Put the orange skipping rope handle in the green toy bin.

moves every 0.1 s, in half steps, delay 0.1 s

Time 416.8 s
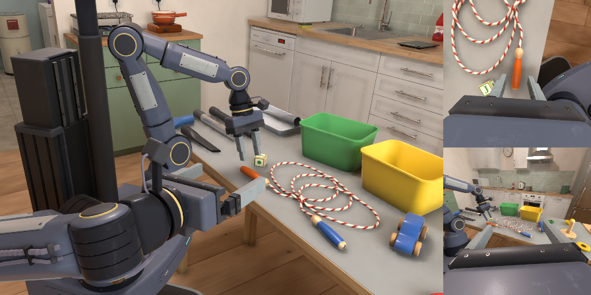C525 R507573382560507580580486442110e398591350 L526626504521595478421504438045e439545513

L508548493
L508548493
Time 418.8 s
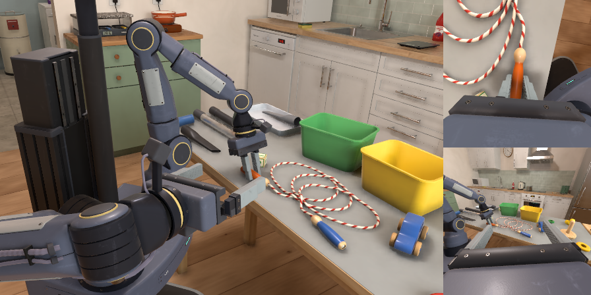C525 R507573382560507580580486442110e398591350 L528642501522595478421504439023e450543518

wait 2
L501480503
L504460505501498498500
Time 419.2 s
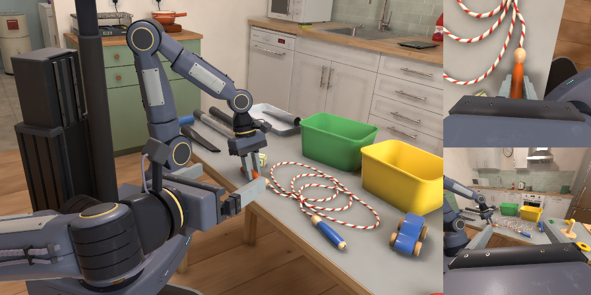C525 R507573382560507580580486442110e398591350 L528642501522595478421504439023e450543518

L508438506
L510426507504496497500
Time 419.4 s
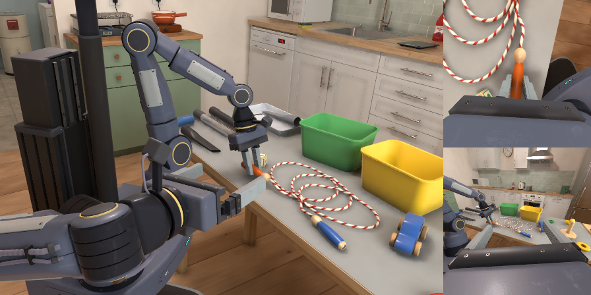C525 R507573382560507580580486442110e398591350 L529636502523595479421505438023e448543516

L512410508504496497500
L513402509504496497500
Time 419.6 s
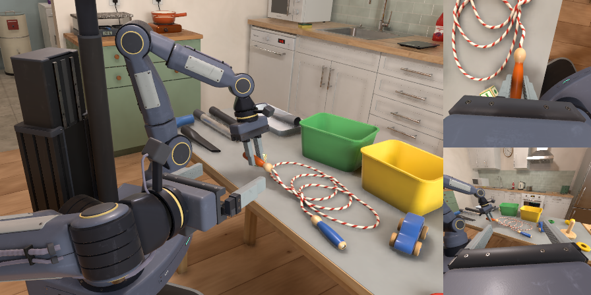C525 R507573382560507580580486442110e398591350 L530628502524595481422507437023e444544514

L518396514504496497500
L521398515506496496500
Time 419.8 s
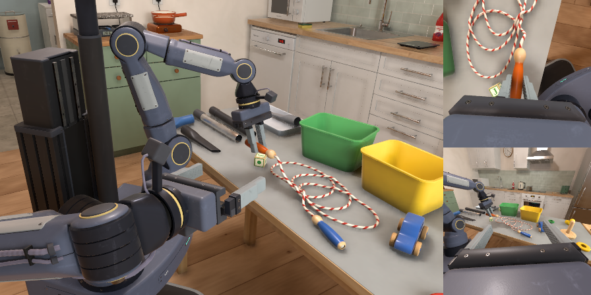C525 R507573381560507580580486442110e398591350 L532617503525595482423508437023e441545511

L531400523506496496500
L540406527505496496500
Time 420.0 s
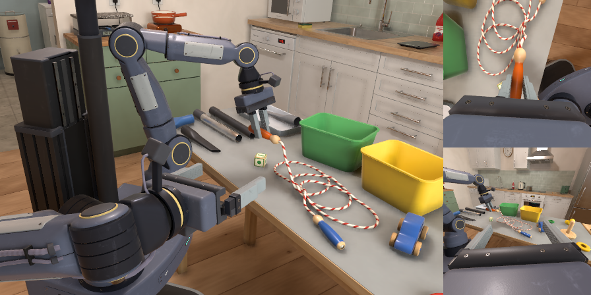C525 R507573381560507580580486442110e398591350 L534606505526595485424511436023e440545510

L556418535505494496500
L567430541505492496500
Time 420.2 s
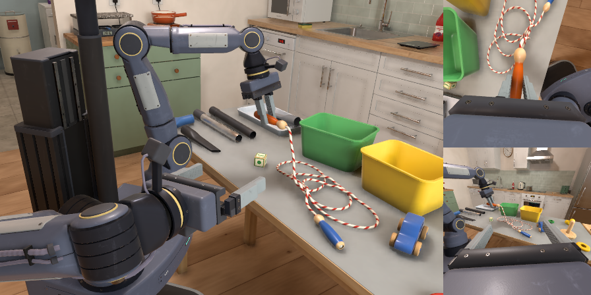C525 R507573381560507580580486442110e398591350 L539597508528595487425513435023e443544511

L578450549504492497500
L587468554502492496500
